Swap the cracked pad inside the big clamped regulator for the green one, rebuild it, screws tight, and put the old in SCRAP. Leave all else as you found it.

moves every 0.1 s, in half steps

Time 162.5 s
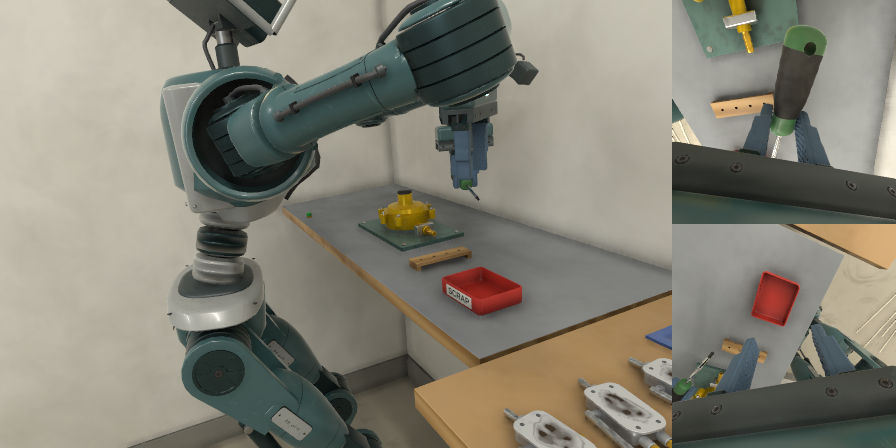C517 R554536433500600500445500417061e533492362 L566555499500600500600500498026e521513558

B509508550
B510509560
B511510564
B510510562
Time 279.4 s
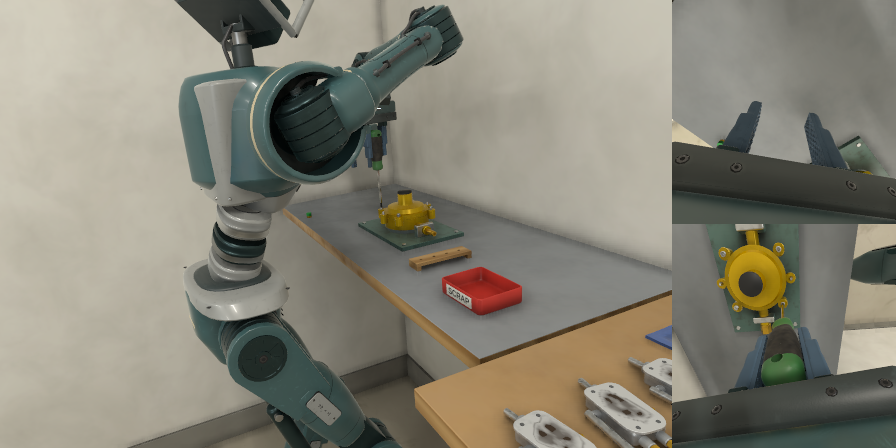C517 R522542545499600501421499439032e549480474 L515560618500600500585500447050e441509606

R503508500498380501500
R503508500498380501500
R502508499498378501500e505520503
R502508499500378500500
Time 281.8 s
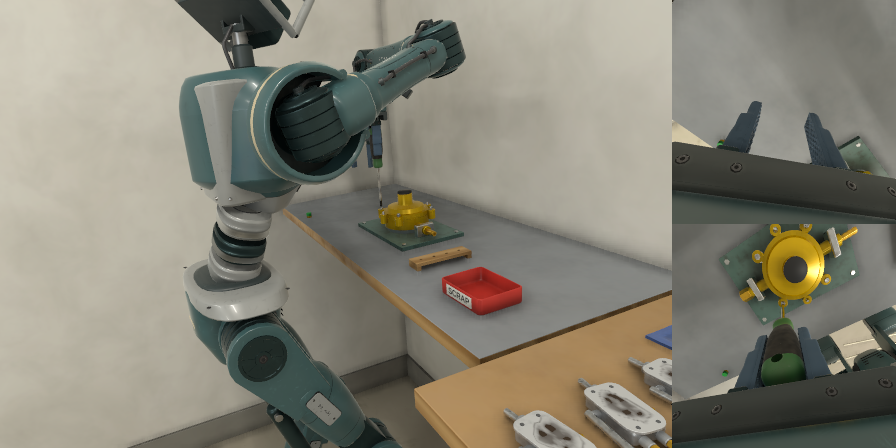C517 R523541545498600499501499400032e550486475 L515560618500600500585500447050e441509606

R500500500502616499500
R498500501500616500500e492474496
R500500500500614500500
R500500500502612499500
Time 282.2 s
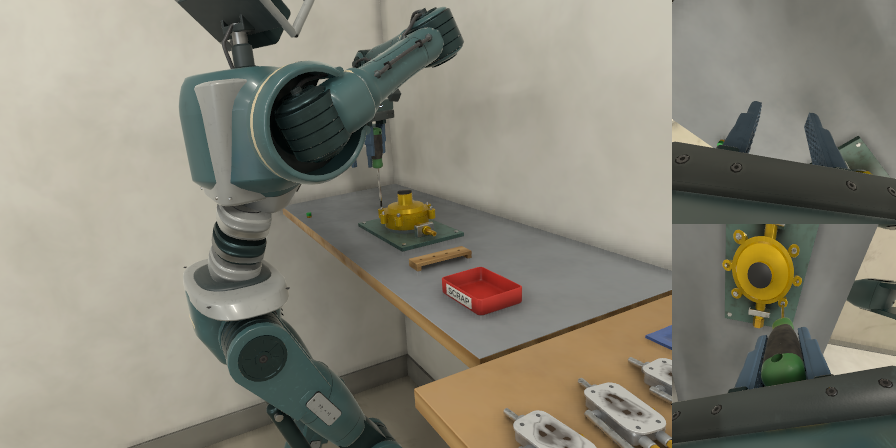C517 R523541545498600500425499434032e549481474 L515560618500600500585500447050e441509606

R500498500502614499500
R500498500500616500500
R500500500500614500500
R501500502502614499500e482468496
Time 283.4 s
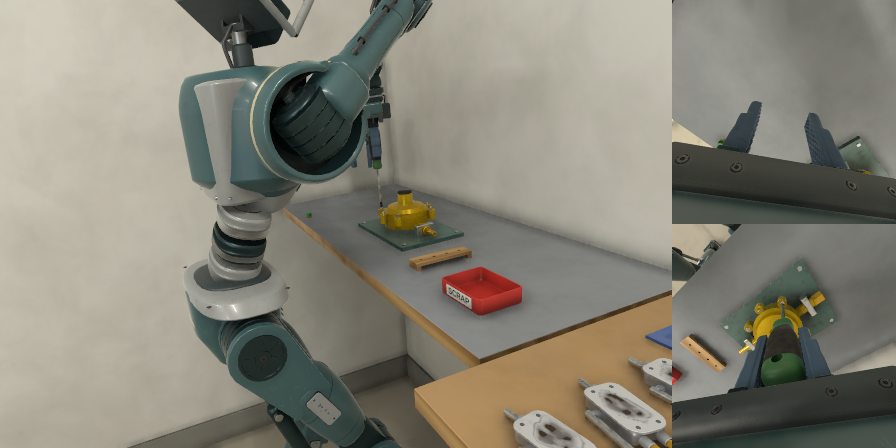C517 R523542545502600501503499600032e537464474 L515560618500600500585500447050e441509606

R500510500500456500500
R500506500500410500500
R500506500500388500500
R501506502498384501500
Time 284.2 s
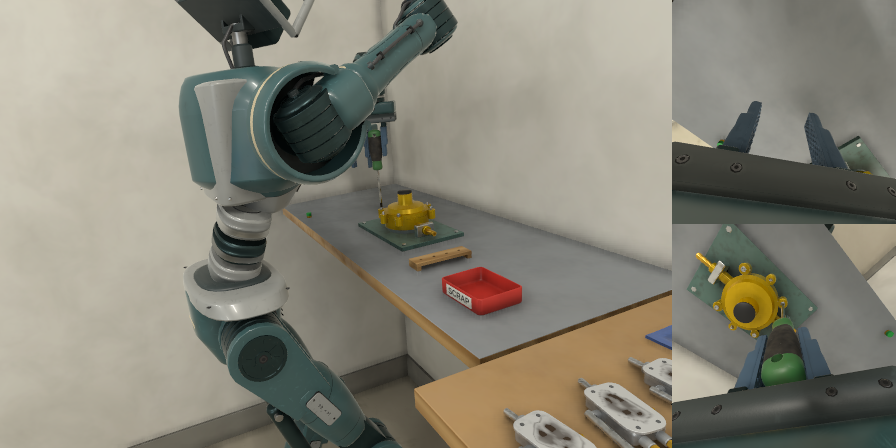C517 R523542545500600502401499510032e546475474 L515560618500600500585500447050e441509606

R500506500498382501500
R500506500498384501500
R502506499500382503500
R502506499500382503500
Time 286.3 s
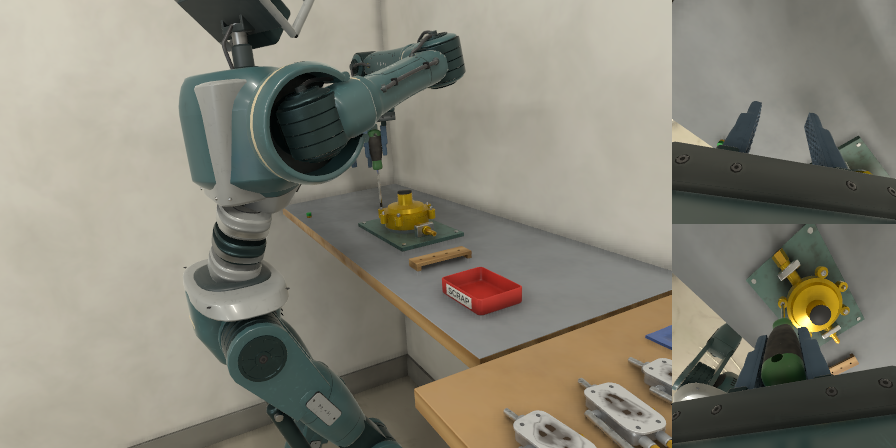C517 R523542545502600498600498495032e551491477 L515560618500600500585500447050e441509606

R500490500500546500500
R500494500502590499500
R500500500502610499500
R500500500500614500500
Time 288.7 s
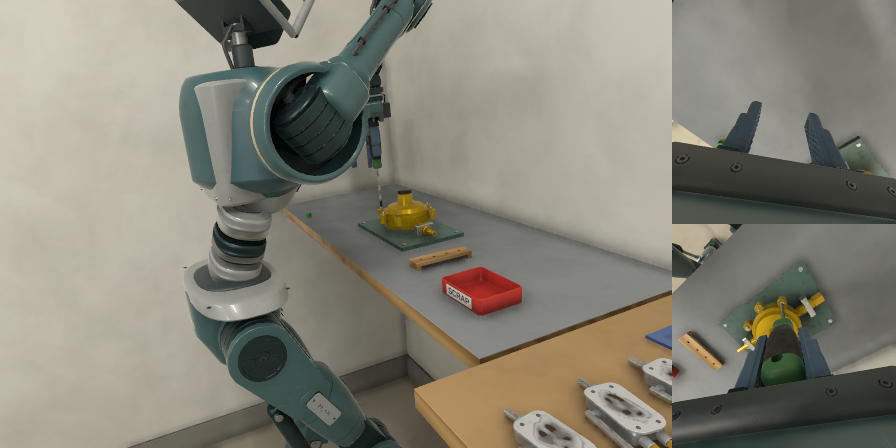C517 R523542545502600501502499600032e537464474 L515560618500600500585500447050e441509606

R500510500500458500500
R500506500500410500500
R500506500500388500500
R500506500501384502500
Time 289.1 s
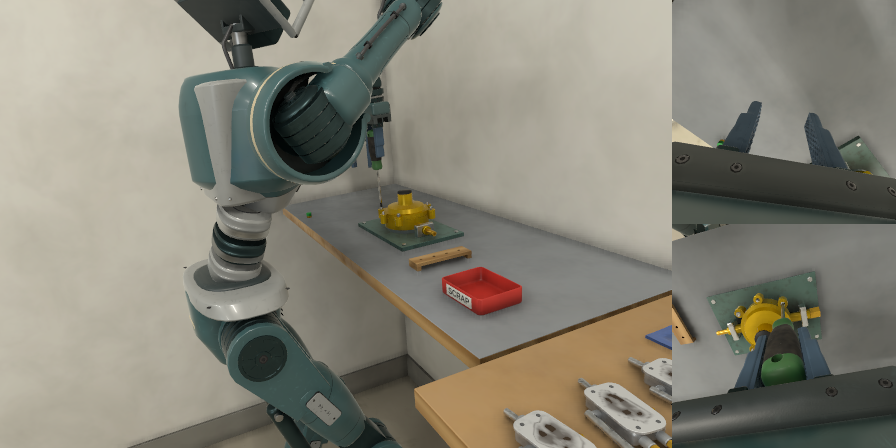C517 R523542545502600502452499588032e541468474 L515560618500600500585500447050e441509606

R500506500500382503500
R501506502498384501500e523530500
R500506500498382501500
R500506500500382500500
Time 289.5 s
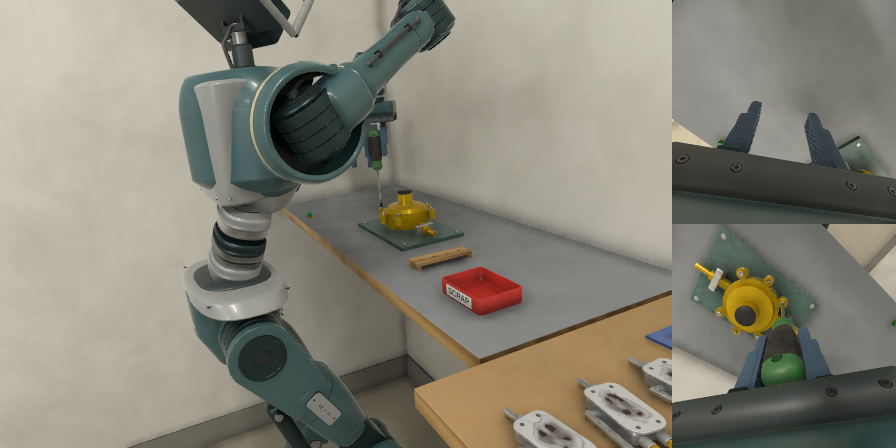C517 R523542545500600502405499531032e546475474 L515560618500600500585500447050e441509606

R500506500501384502500
R500506500500382503500
R500506500498382501500
R500506500498384501500e508524504
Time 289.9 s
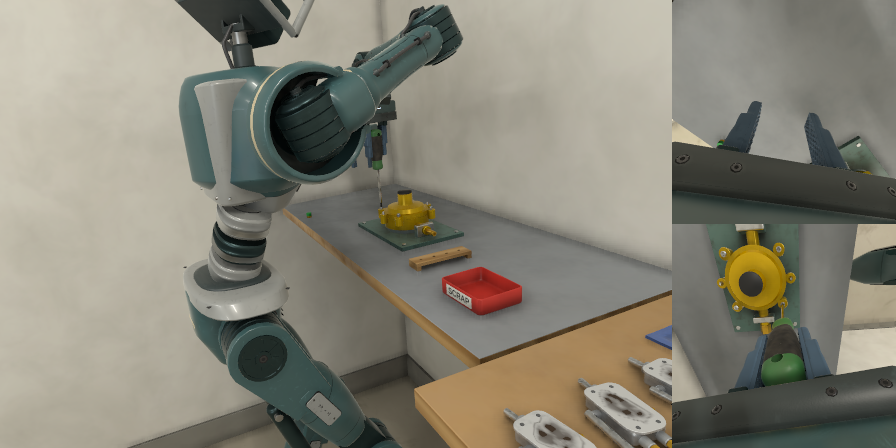C517 R522542545499600500421499439032e549481474 L515560618500600500585500447050e441509606

R502506499500384503500
R502506499500382503500
R502506499498382501500
R500506500498384501500
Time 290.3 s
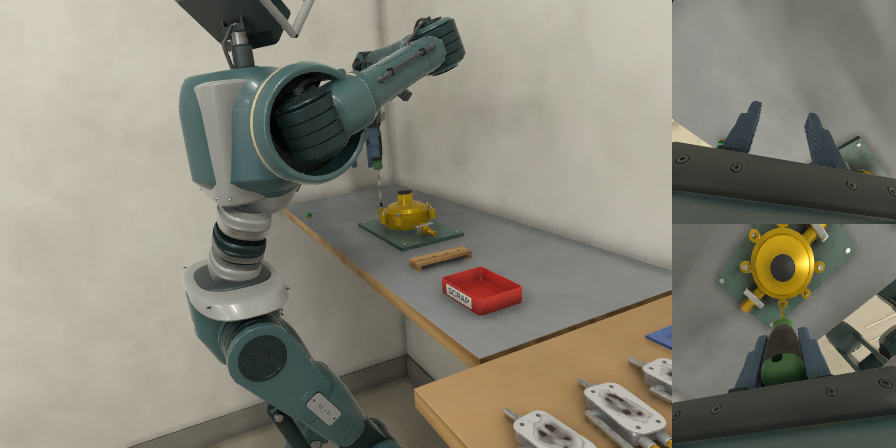C517 R522542545499600499494499400032e550485475 L515560618500600500585500447050e441509606

R500506500498384501500
R502506499498382501500
R502506499498384501500e502514503
R502506499498382501500
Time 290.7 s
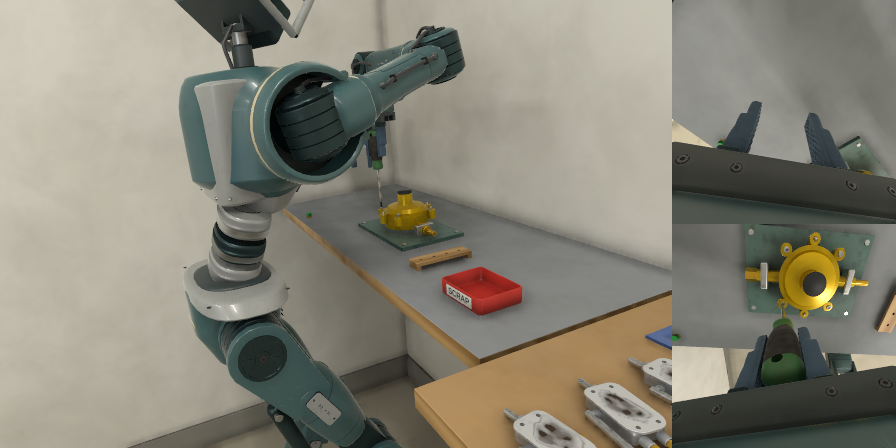C517 R523542545500600498571498430032e551489476 L515560618500600500585500447050e441509606

R503506500498384501500
R501506502498390501500
R500506500500430500500
R500506500
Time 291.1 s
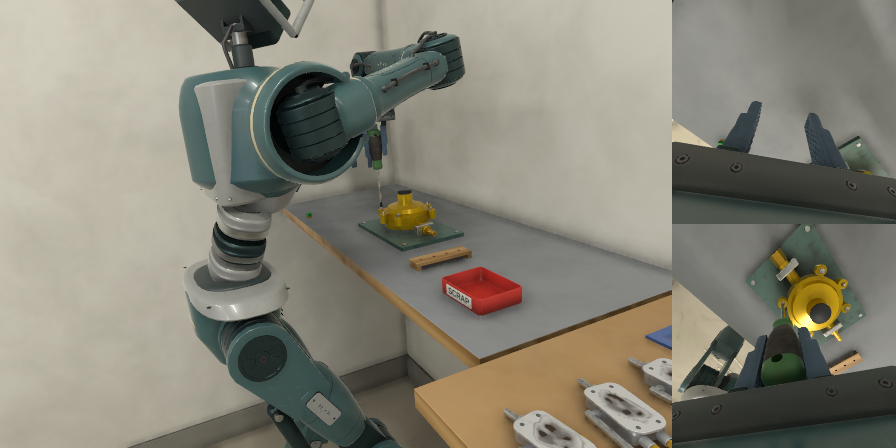C517 R523542545502600498600498493032e551491477 L515560618500600500585500447050e441509606

R501506502500494500500
R501506502
hold
hold
R502498499
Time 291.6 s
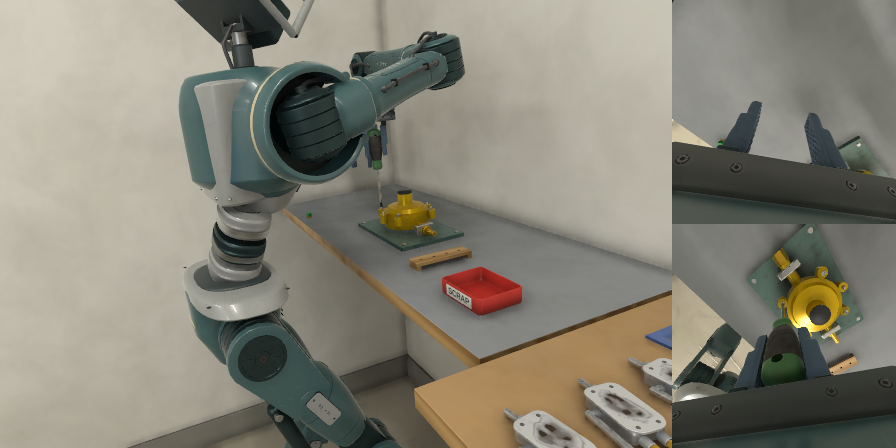C517 R523542545502600498600498496032e551491477 L515560618500600500585500447050e441509606

R502492499500508500500
R500490500500546500500
R500494500502590499500
R500498500502610499500e498484497
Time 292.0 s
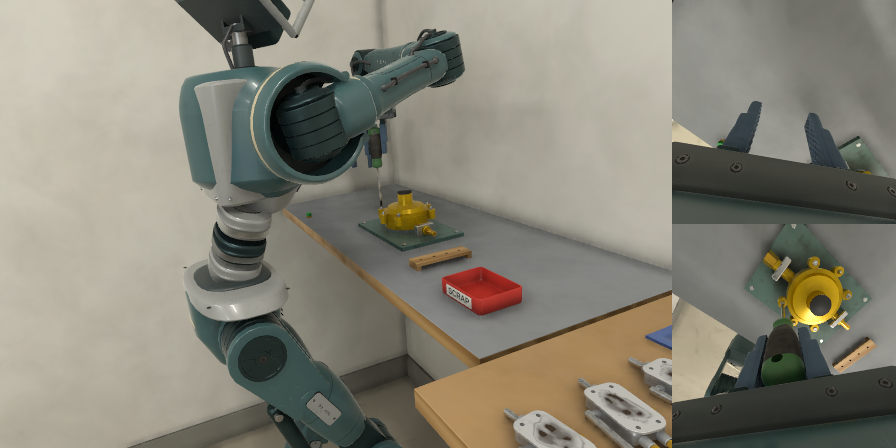C517 R523541545501600498593498462032e551490477 L515560618500600500585500447050e441509606

R500500500500614500500
R500500500500614500500
R498500501502614499500
R500500500502614499500e497478492
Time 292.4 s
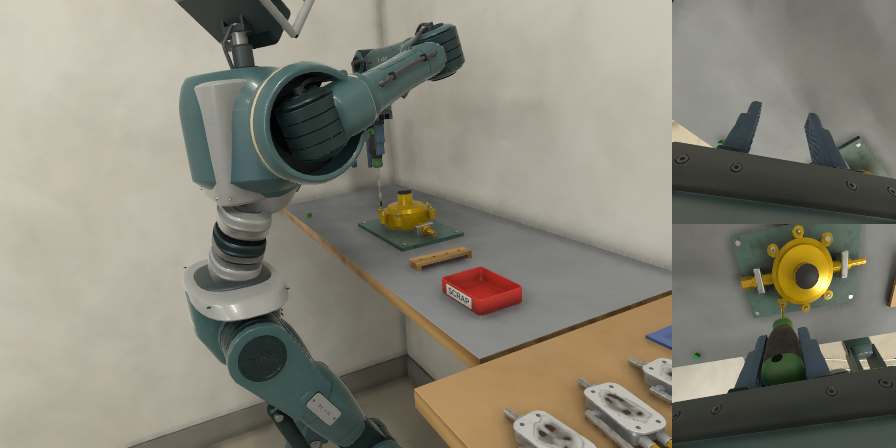C517 R523541545499600498533498406032e550487476 L515560618500600500585500447050e441509606

R500498500503616500500
R500498500503616500500
R500500500500614500500
R500500500500614500500
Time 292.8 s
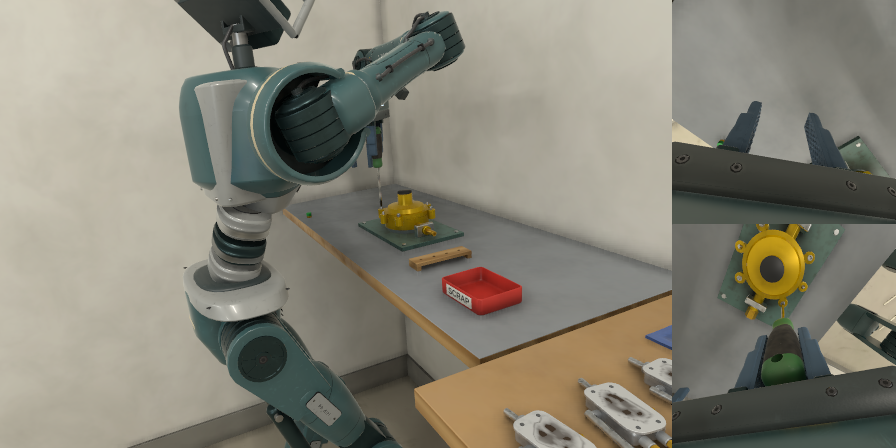C517 R523541545498600500450499414032e550482474 L515560618500600500585500447050e441509606

R498500501500614500500
R500500500502614499500e488470497
R500500500502614499500
R500498500500616500500
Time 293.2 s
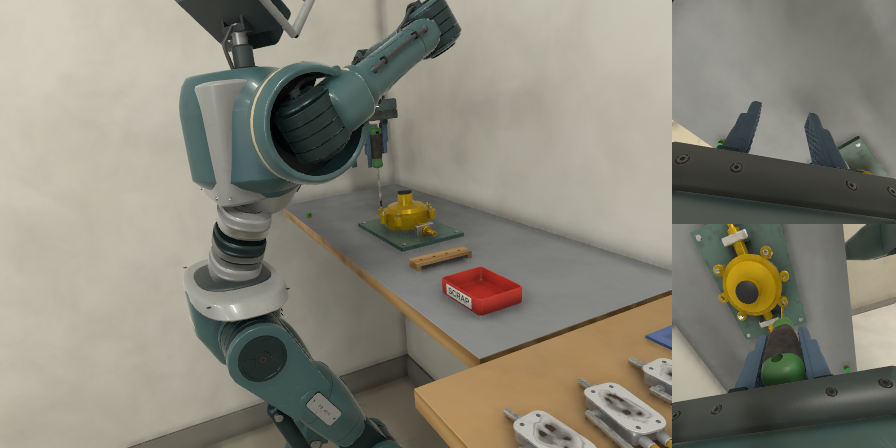C517 R523541545499600502402499481032e547477473 L515560618500600500585500447050e441509606

R500498500500614500500
R501500502502614499500
R500500500502616499500e474466500
R500500500500616500500
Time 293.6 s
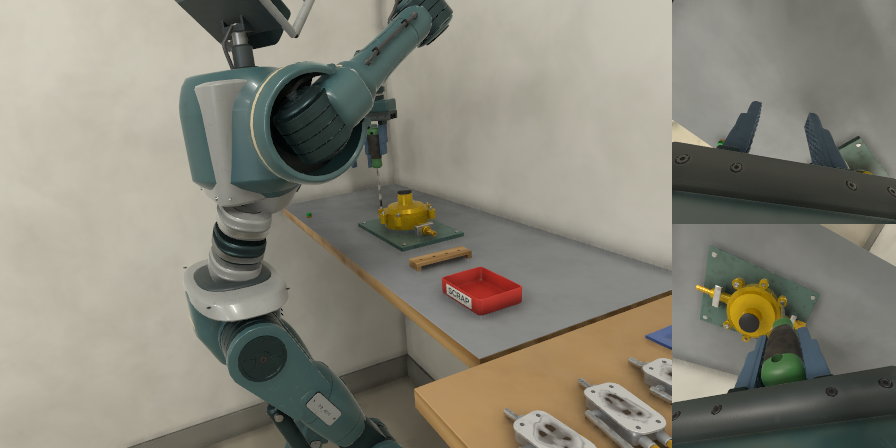C517 R523541545501600503422499562032e543470473 L515560618500600500585500447050e441509606

R500498500500614500500
R502498499500614500500
R502500499500606500500
R500508500500568500500
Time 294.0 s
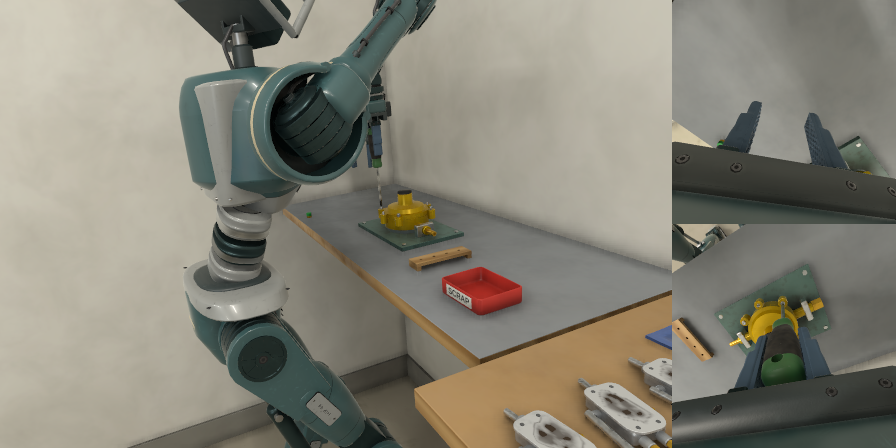C517 R523541545502600501493499600032e537465474 L515560618500600500585500447050e441509606

R500514500500516500500
R500510500500456500500
R500506500500410500500
R500506500500388500500e528526496
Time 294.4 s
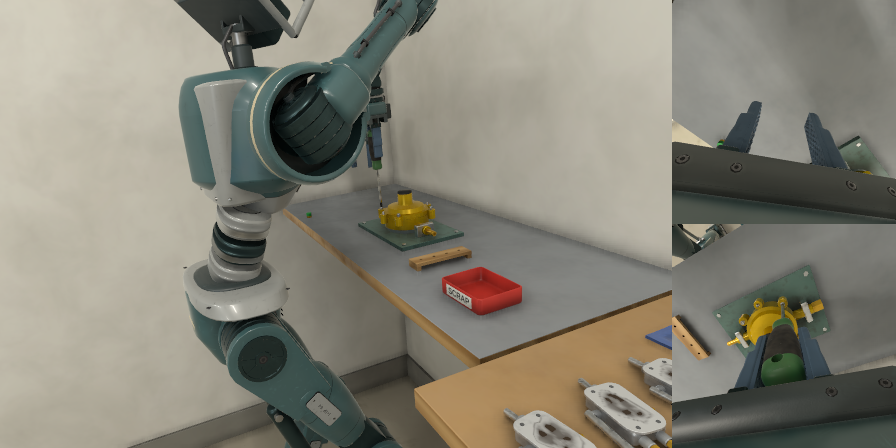C517 R523542545502600502471499596032e539467474 L515560618500600500585500447050e441509606

R501506502500384500500
R501506502500382500500
R501506502498382501500
R500506500500384503500
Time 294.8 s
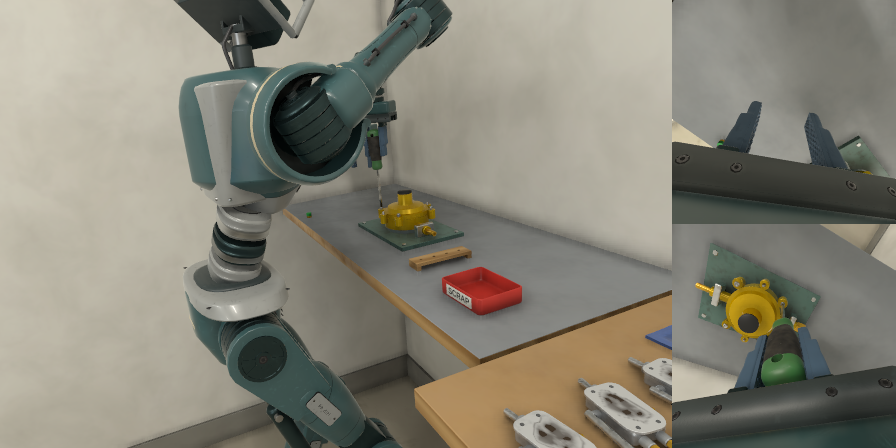C517 R523542545500600502414499550032e545473474 L515560618500600500585500447050e441509606

R500506500501384502500
R500506500501382502500e517526502
R500506500498382501500
R500506500498382501500
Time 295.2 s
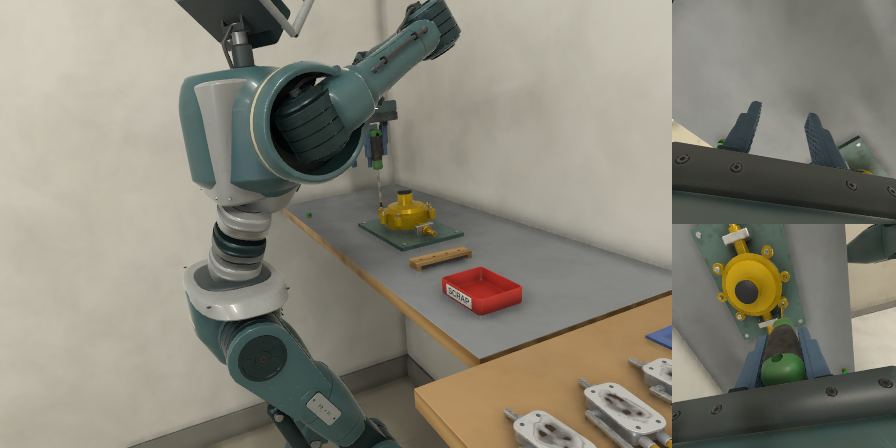C517 R522542545499600501409499458032e548479474 L515560618500600500585500447050e441509606

R500506500500382503500
R502506499500382503500
R502506499500384503500
R500506500498384501500
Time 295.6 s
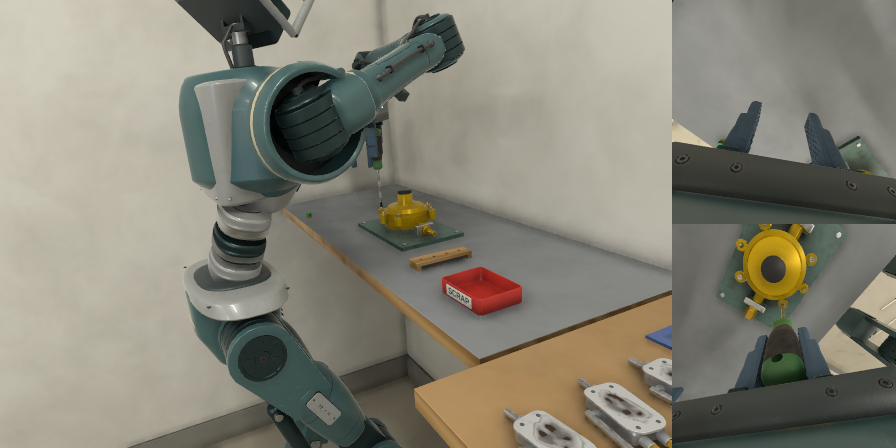C517 R523542545498600499473499404032e550484475 L515560618500600500585500447050e441509606

R500506500498384501500
R502506499498382501500e502516503
R502506499498382501500
R502506499498382501500
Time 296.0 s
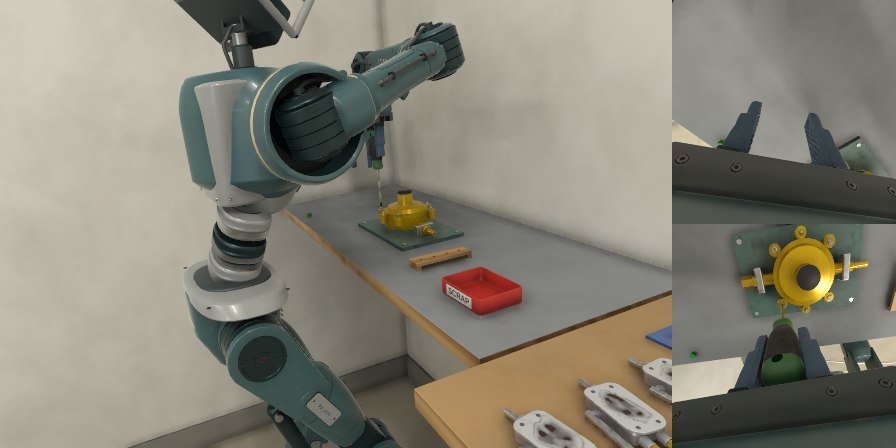C517 R523542545500600498555498416032e550488476 L515560618500600500585500447050e441509606

R502506499498384501500
R502506499498382501500
R500506500498390501500
R500506500498430501500
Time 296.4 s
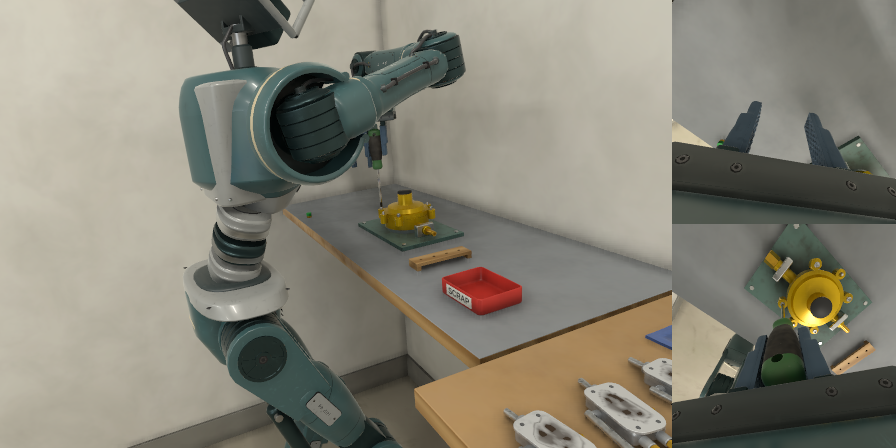C517 R523542545501600498599498484032e551491477 L515560618500600500585500447050e441509606

hold
R500506500500494500500
hold
hold
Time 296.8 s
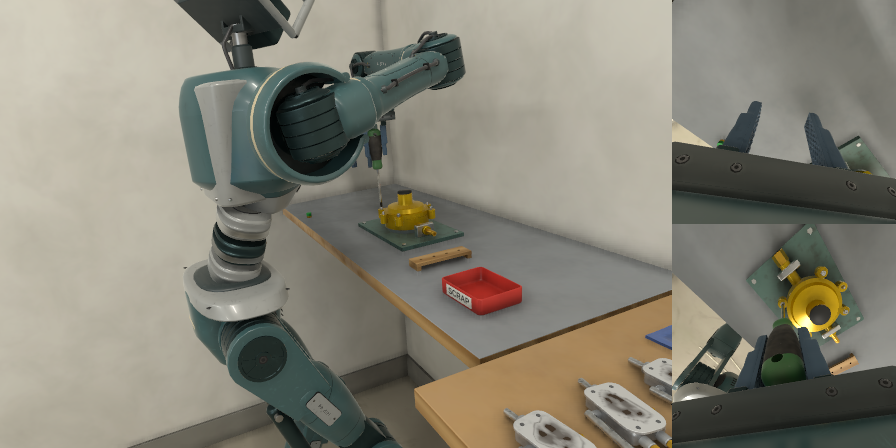C517 R523542545502600498600498495032e551491477 L515560618500600500585500447050e441509606

R501498502
R500492500500506500500
R500490500500546500500
R500494500500590500500e496482498
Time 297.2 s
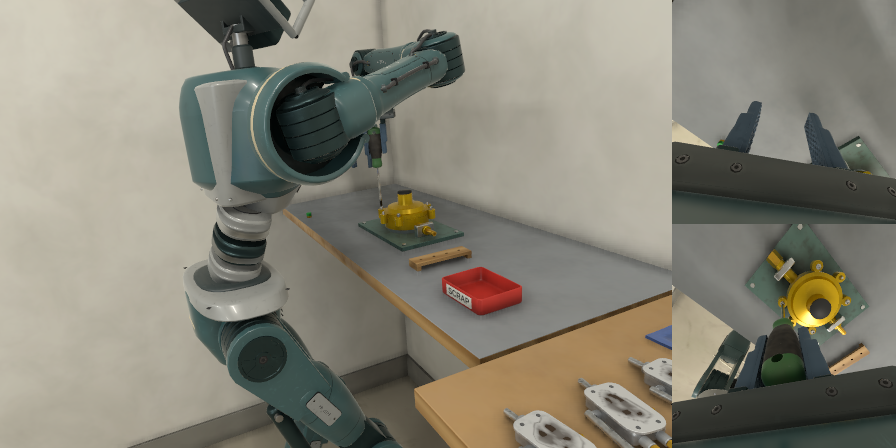C517 R523541545501600498598498481032e551491477 L515560618500600500585500447050e441509606

R500498500502610499500
R500500500502614499500
R500500500501614502500
R500500500501614502500
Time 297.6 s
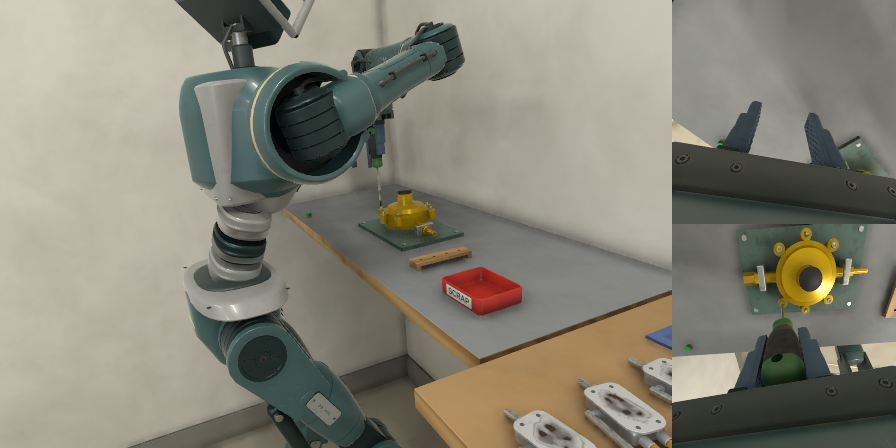C517 R522541545499600498552499415032e550487476 L515560618500600500585500447050e441509606

R500500500500616500500
R500498500502614499500
R500500500502614499500e495474494
R501500502502614499500
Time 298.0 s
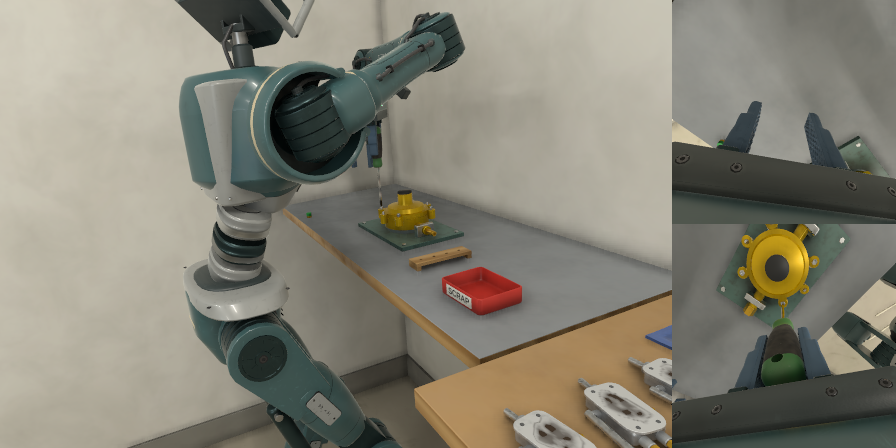C517 R523541545498600500459499409032e550483475 L515560618500600500585500447050e441509606

R500500500500616500500
R500500500500614500500
R500498500500614500500
R498498501502614499500e485470497
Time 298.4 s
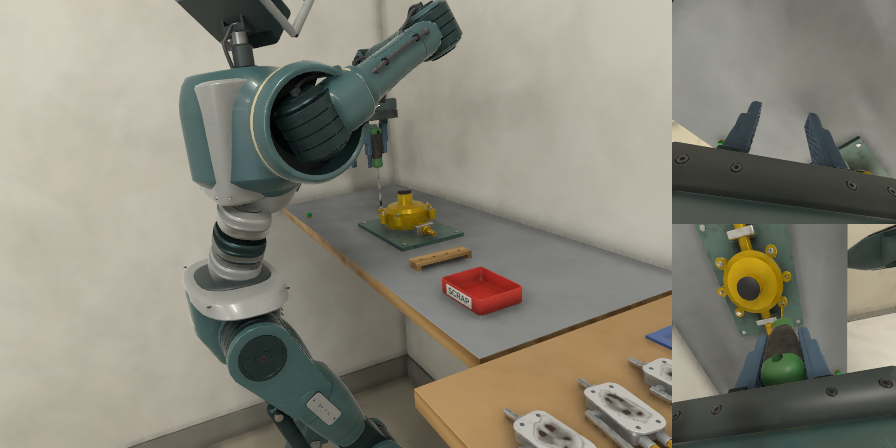C517 R523541545498600501408499461032e548478474 L515560618500600500585500447050e441509606

R500500500502614499500
R501500502500616500500
R501500502500616500500
R500498500502614499500e474466500
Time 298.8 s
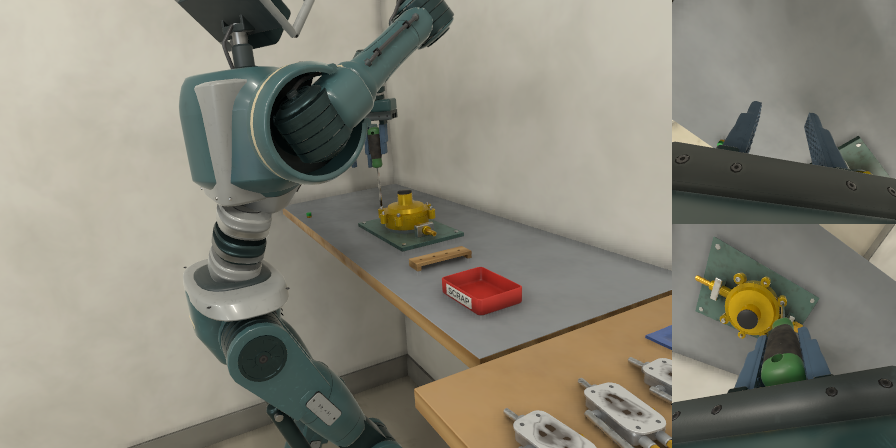C517 R523541545500600502416499554032e544472473 L515560618500600500585500447050e441509606

R499498498502614499500
R502500499500614500500
R502500499500614500500
R500500500500606500500
